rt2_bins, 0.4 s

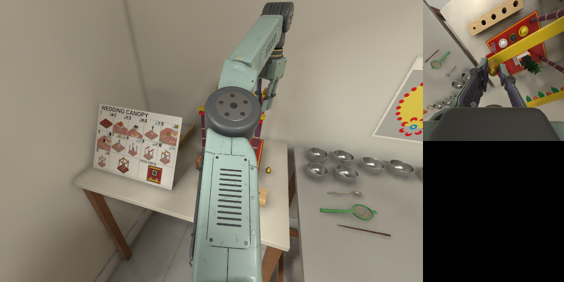R 859 37 1109, 0 0 -100, 51 86 0, 21. Base. Head 17 34. Camera 240 26 1361, 79 25 -57, 30 -95 0

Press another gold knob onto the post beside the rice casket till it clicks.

0 128 128 120 128 128 128 254 128 128 128 128 128
